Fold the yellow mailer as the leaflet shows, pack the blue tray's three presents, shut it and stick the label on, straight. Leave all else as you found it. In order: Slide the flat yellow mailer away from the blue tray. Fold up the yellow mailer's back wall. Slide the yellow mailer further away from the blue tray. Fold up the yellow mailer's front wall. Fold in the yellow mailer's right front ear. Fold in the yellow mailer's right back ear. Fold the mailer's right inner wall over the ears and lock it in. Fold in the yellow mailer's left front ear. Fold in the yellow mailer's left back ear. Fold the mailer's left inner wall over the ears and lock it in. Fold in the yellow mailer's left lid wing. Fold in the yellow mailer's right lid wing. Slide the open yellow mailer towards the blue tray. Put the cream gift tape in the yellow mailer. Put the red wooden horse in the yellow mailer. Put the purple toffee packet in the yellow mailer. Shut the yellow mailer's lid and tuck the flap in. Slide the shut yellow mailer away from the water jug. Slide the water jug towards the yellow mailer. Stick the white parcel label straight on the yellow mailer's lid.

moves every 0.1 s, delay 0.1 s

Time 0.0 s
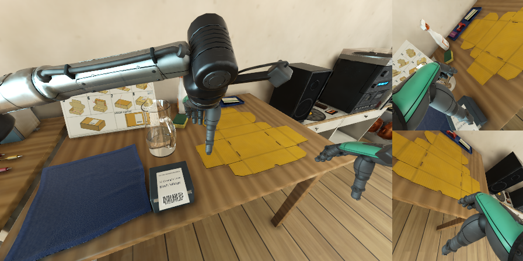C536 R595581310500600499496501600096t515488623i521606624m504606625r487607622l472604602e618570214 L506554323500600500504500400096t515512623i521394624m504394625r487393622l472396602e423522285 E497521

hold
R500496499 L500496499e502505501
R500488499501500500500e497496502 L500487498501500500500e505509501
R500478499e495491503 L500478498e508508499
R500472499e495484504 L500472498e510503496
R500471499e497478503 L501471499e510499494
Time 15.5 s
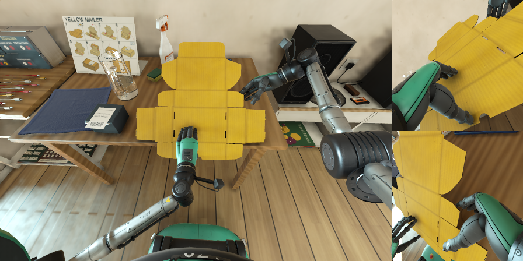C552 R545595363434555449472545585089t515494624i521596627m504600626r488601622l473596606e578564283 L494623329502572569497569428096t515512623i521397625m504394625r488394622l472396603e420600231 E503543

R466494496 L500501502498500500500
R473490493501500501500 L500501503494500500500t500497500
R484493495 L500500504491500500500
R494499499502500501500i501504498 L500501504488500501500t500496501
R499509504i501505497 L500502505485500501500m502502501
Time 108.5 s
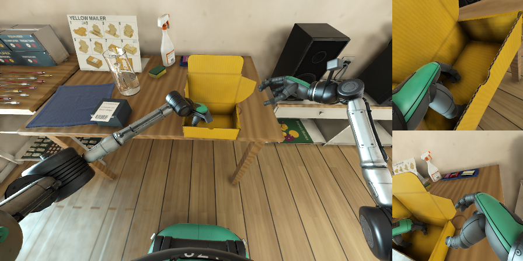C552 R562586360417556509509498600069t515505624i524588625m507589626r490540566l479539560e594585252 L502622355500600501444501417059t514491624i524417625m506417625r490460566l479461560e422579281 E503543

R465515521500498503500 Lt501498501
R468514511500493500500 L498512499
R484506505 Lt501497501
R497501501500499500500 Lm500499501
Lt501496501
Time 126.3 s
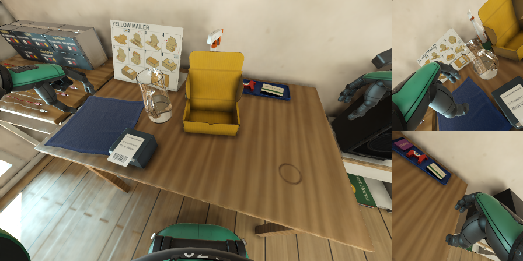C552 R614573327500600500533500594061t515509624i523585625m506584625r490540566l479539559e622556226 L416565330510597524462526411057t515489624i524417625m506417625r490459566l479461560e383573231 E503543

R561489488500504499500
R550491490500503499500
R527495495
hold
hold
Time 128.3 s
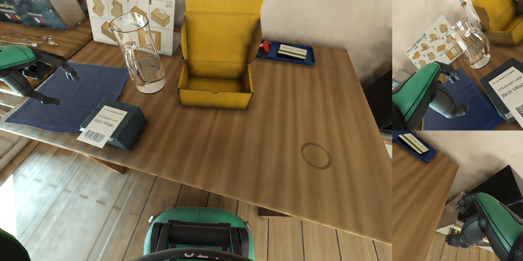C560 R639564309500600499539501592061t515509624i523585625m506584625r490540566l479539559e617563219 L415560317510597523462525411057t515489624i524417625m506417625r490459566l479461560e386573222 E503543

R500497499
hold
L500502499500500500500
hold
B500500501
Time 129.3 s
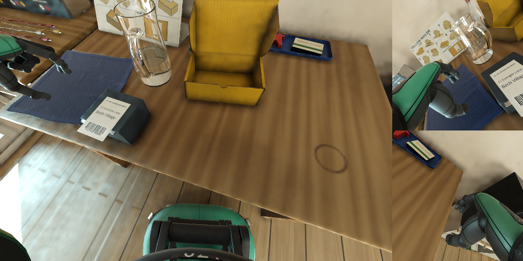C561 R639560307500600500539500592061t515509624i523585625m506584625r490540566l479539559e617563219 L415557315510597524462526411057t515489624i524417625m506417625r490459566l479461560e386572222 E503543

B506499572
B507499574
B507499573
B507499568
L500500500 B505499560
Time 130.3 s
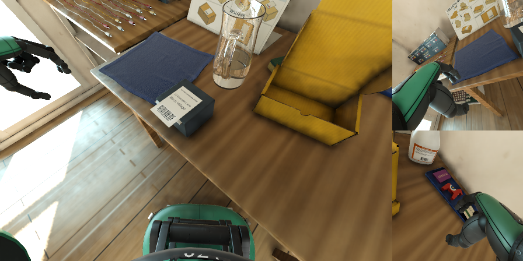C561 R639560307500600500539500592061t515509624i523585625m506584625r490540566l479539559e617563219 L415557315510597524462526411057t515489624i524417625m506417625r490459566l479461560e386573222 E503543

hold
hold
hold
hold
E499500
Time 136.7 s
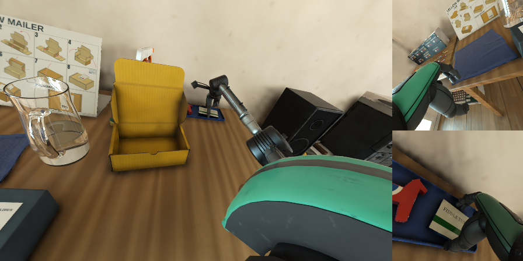C537 R539596425514599498508501600085t514495624i523595625m506595625r490540566l479539559e567560325 L380566216488597523544526414057t515489624i524417625m506417625r490459566l479461560e433581134 E451526

Rt502505501i500497500m500497500
R500503501t501508501i500498500m500498500
R500500501t502515502i500495501m500495500r500500498l500500499
R500499501t502523501i500492501m500492500r500500497l500500497
R501500502t502525501i500491501m500491500r500500497l501500497
R500502502t502517500i500495500m500495500r500500497
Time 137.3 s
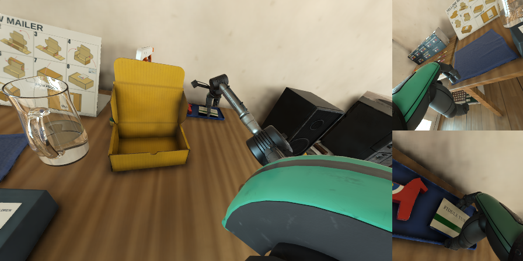C537 R539595425514599498508501600071t514503625i523589626m506590625r490540564l478540558e567559325 L380566216488597523544526414057t515489624i524417625m506417625r490459566l479461560e433581134 E451526

R500504502t502496499i500505499m500503500r500500502l500500502
R501505501t502495499i500506499m499504500
R501506501t503495499i500506499r500501503
Rt503495500i500501500m500501500r500500502l500500502
hold
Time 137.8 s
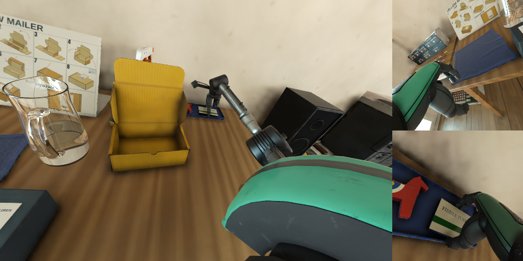C537 R539595425514599499508500600074t514503624i524592625m506592625r490540565l478539558e567559325 L380566216488597523544526414057t515489624i524417625m506417625r490459566l479461560e433581134 E451526

Rm500499500
hold
Rt502502500i500498500m500497500
R500502500t501506500i500496500m500495500
R500500500m500495500
R500499500t501506501i500496500m500495500
Rt501502501i500496500m500501500
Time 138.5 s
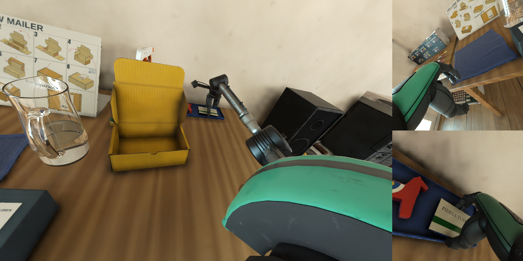C537 R539595425514599498508501600070t514504624i523589626m506589625r490540566l478539560e566559325 L380566216488597523544526414057t515489624i524417625m506417625r490459566l479461560e433581134 E451526

Ri500496500m500501500
R500498500t501501500i500501500m500499500
R500486500t501507500i500499500m500496500r500500499l501500499
R500471498t501512500i500496500m500494499r500500497l501500497
R499460489501499500500t501514500i500493500m500493499
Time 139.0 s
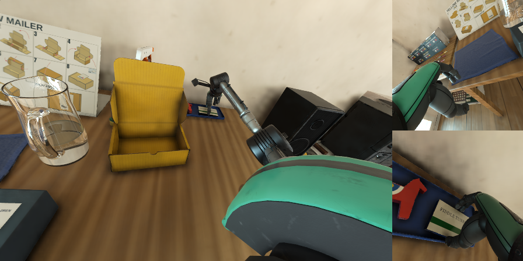C537 R539592425514599499508500600064t515508625i524586626m506587625r490540566l479539559e567559325 L380565216488597523544526414057t515489624i524417625m506417625r490459566l479461560e433581133 E451526

R497459478501498501500t501512499i500492499m500493499r500500497l501500497
R496463467501496501500t500499500i500499500m500499501r500500502l500500502
R497477474t499501500i500496500m500496501
R498491488t499502500i500495500m500496500
Ri500495500m500495500
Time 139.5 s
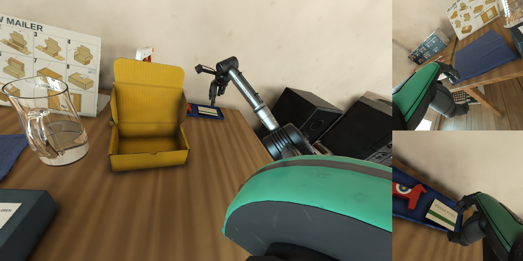C537 R538575415513599502504498600047t515517624i524578625m506579625r490540565l479539559e576553323 L380566216488597523544526414057t515489624i524417625m506417625r490459566l479461560e432581134 E451526

R500501500t500504500i500495500m500495500
Rt500503500i500496500m500495500
Rt500503500i500495500m500495500
Rt500504500i500495500m500495500
Ri500495500m500495500
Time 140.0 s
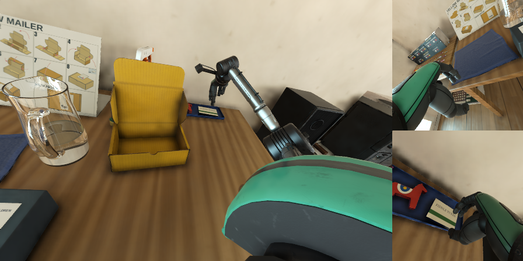C537 R538575415513599501504499600033t515523624i524570625m506571625r490540566l479539559e577553323 L380566216488597523544526414057t515489624i524417625m506417625r490459566l479461560e433581134 E451526

Rt500504500i500495500m500495500
Rt500504500i500495500m500495500
Rt500504500i500495500m500495500
Rt500504500i500495500m500495500
Rt500504500i500495500m500495500
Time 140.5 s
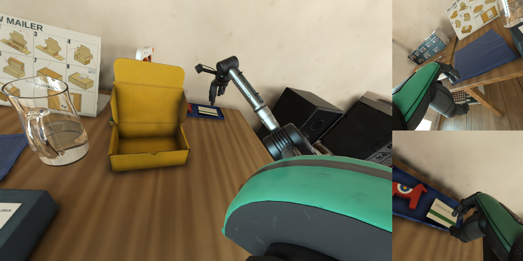C537 R538575415513599501504499600019t515529624i524562625m506563625r490540566l479539559e577553323 L380566216488597523544526414057t515489624i524417625m506417625r490459566l479461560e433581134 E451526

Rt500504500i500495500m500495500
Rt500504500i500495500m500495500
Rt500505500i500495500m500495500
Rt500505500i500495500m500495500
Rt500505500i500495500m500495500
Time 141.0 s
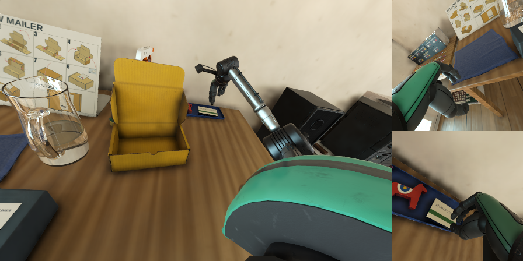C537 R538575415513599501504499600005t515535624i524555626m506556625r490540566l479539559e577553323 L380566216488597523544526414057t515489624i524417625m506417625r490459566l479461560e433581134 E451526

Rt500499500i500502500m500504500
R500501502t500492500i500512500m500511500
R500503505500499501500t500486500i500516501m500516500
R500504506500498501500t500483500i500516500m500517500
R500503506t500482500i500518499m500517500
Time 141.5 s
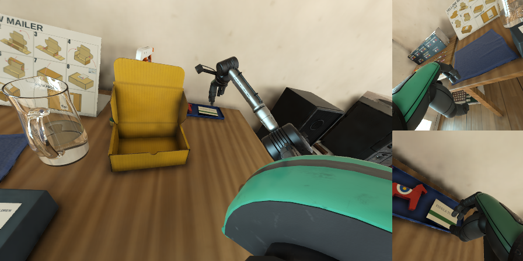C537 R538576416512599501503499600023t515528625i524565626m506566625r490540566l479539559e576553323 L380566216488597523544526414057t515489624i524417625m506417625r490459566l479461560e433581134 E451526

R500503506500499501500t500482500i500519499m500518500
R500504506500499501500t500482500i500520500m500518500
R501504506501498501500t500485500i500516500m500515500
R500504506501498501500
R501504506
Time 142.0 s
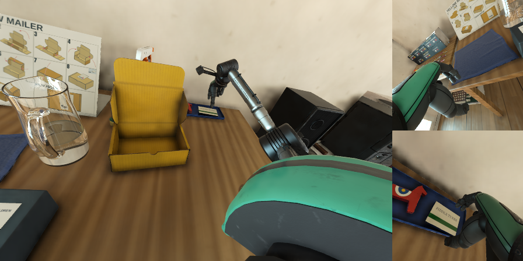C537 R538578419511599502500498600077t515501625i524593626m506593626r490540566l479539559e574554323 L380566216488597523544526414057t515489624i524417625m506417625r490459566l479461560e433581134 E451526

R500504506500499501500
R500503506500499501500
R500504506500499501500
R500504505500499501500
R500504505500498501500
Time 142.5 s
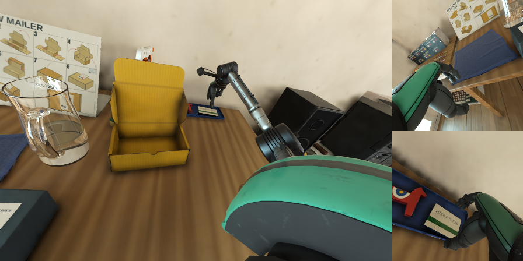C537 R538581422509600501498499600082t515499625i524595625m506595626r490540566l479539559e572555324 L380566216488597523544526414057t515489624i524417625m506417625r490459566l479461560e433581134 E451526

R500505505
R501506505500499501500
R500505504
R500505504501499501500
R500506503
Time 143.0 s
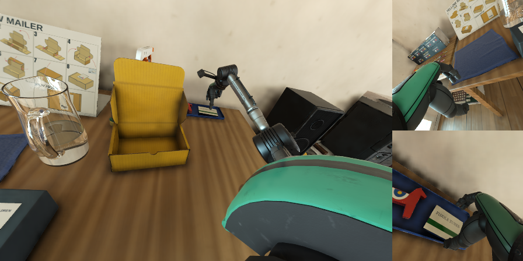C537 R537583425507600502496499600082t515499625i524595625m506595626r490540566l479539559e570556325 L380566216488597523544526414057t515489624i524417625m506417625r490459566l479461560e433581134 E451526

R501507502
R501506502
R500507501
R500507500
R500507500
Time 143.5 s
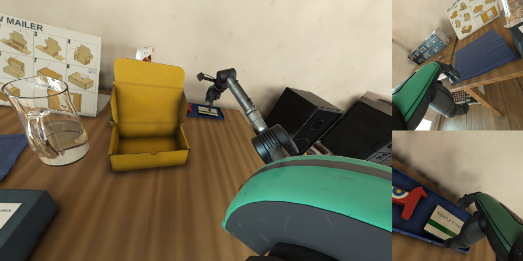C537 R538587426507600502496498600082t515499625i524595625m506595626r490540566l479539559e570557325 L380566216488597523544526414057t515489624i524417625m506417625r490459566l479461560e433581134 E451526

R500507500
R500507500
hold
R500501500
hold
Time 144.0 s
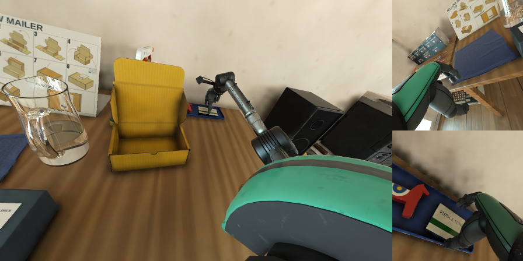C537 R538590426507600502496498600082t515499625i524595625m506595626r490540566l479539559e570558324 L380566216488597523544526414057t515489624i524417625m506417625r490459566l479461560e433581134 E451526

hold
R501504498
R502507497t500504501i500498501m500498500r500500499
R502509497t500501500i500498500r499500500
R501509499t500501500i500499500m500499500
R500507500t500505500i500498500m500497500r500501499l500500499
R500504501t500499500i500500499m500499500r500500501l500499500
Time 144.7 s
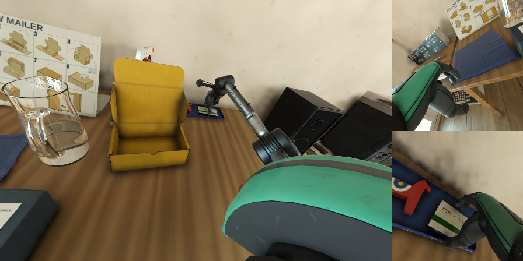C537 R538593425507600502496498600078t515500625i524593626m506594626r490540566l479539559e571559323 L380566216488597523544526414057t515489624i524417625m506417625r490459566l479461560e433581134 E451526

R500501504t500501500i500499500m500498500r500500501
R499500506t500498500i500501500m500501500l500500501
R499500508t500499499
R500500508t500499499
R500500508
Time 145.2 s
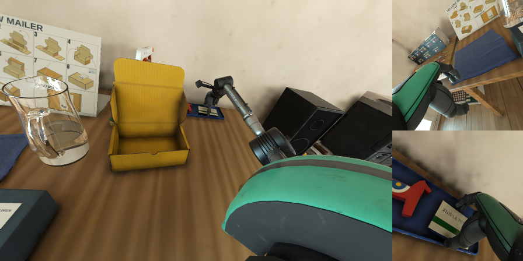C537 R538594427507600502496498600079t515499625i524593626m506592626r490540566l478539560e569560324 L380566216488597523544526414057t515489624i524417625m506417625r490459566l479461560e433581134 E451526

R500499506t500502500
R500499503500500500500
hold
R500500500
hold
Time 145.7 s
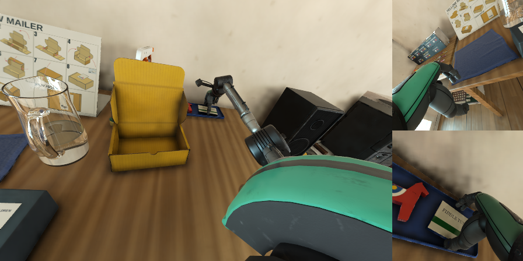C537 R538594430507600502496498600078t515500624i524593626m506593626r490540566l478539560e565559326 L380566216488597523544526414057t515489624i524417625m506417625r490459566l479461560e433581134 E451526

Rt500502501i500498500m500499500
R500502499t500506501i500499500r500500499l501500499
R500504499t500510501i500497501m500496500r500500498l501500498
R501504499t499500500i500501500m500499500r501500500l501500500
R500504500t500502500i500498500m500498500r500500499l500500499
R500504500t500496499i500500499m500501499r500500501l500500501
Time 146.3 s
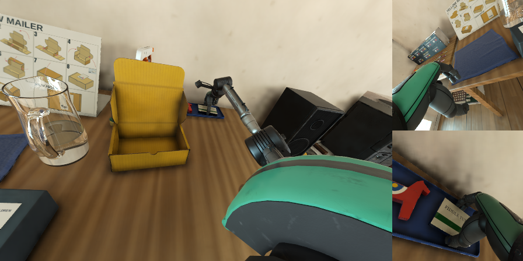C537 R538596429507600502495498600071t515505625i524592626m506591626r490540565l479539559e566560325 L380566216488597523544526414057t515489624i524417625m506417625r490459566l479461560e433581134 E451526

R500504500m500501500
hold
R500500500
Rt500498500
Rt500498500
Rt500498500
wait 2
Rt500501500i500498500m500499500
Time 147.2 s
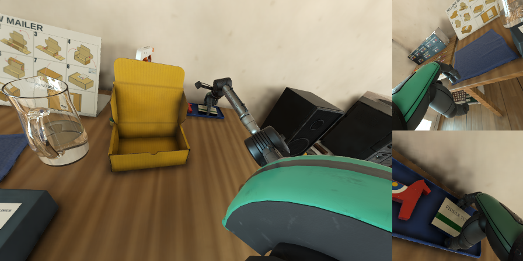C537 R538597429507600502496498600075t515501624i524591625m506592626r490540566l479539560e566560325 L380566216488597523544526414057t515489624i524417625m506417625r490459566l479461560e433581134 E451526

R500499500t500506500i500494500m500495500
hold
Rt500506500i500494500m500495500
Rt500501500i500499500m500499500
Rt500506500i500497500m500498499
Rt501511500i499495500m500496499r500500497l500500498
Rt501515500i499493500m500494499l501500497
Rr500500497
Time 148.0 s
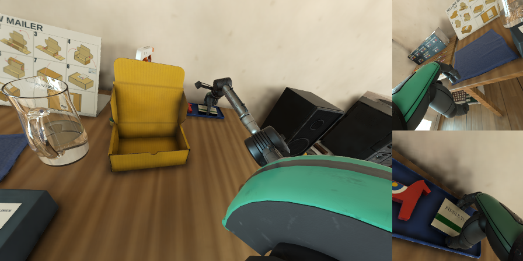C537 R538597429507600502496498600066t515506624i524587625m506587625r490540565l479539558e566560325 L380566216488597523544526414057t515489624i524417625m506417625r490459566l479461560e433581134 E451526

Rt501515500i500491500m500493500r500500497l501501497
R500498500r500500497
R500489499m500493499r500500497l500500498
R500475499i499492500r500500497l500500498
R500463492500499500500
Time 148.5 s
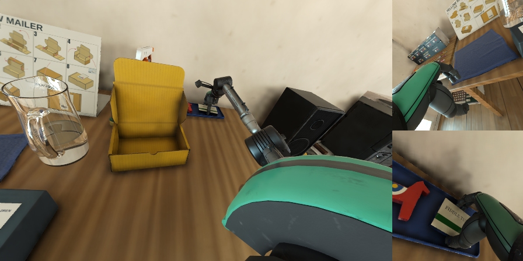C537 R538594429507600502496498600065t515506624i524586625m506586625r490540560l479540554e566560325 L380566216488597523544526414057t515489624i524417625m506417625r490459566l479461560e433581133 E451526

R499458482501499500500r500501497l500501498
R497459468501498501500
R495462457501497502500
R493465449501496501500r499501499l500501499
R492465447501495501500e526504482
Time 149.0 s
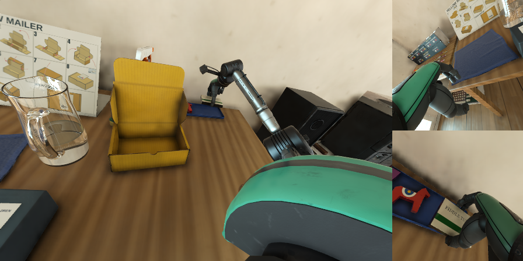C537 R536574415505600505492496600065t515506624i524586625m506586625r490541557l479541552e577554322 L380566216488597523544526414057t515489624i524417625m506417625r490459566l479461560e433581134 E451526

R492465447501495501500
R495466448501496502500r500502499
R495466448501497502500
R494466447501497501500
R491468447501496501500
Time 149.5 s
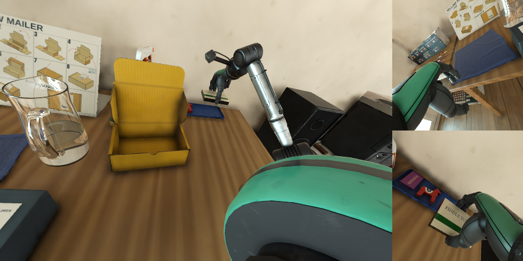C537 R533557389502600509486491599065t515506624i524586625m506586625r490543556l478542551e585561314 L380566216488597523544526414057t515489624i524417625m506417625r490459566l479461560e433581134 E451526

R489471448500496501500
R485474448500496501500e506488501
R480477449500495500500e512476501
R475483449500495500500e512472502
R471487451499495500500e505472506
